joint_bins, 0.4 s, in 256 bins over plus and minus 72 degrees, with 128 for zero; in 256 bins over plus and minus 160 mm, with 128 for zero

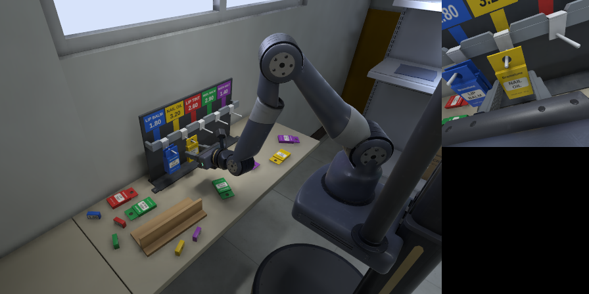R joints -40 55 108 44 -60 -13, 545 226 136, 96 0 -29, 0 -100 0, 49. Torso joints 541. Base. Camera -53 747 737, 54 -60 -59, -73 -68 2

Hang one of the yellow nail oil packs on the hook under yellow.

131 130 123 126 131 127 105 128 128 128 128
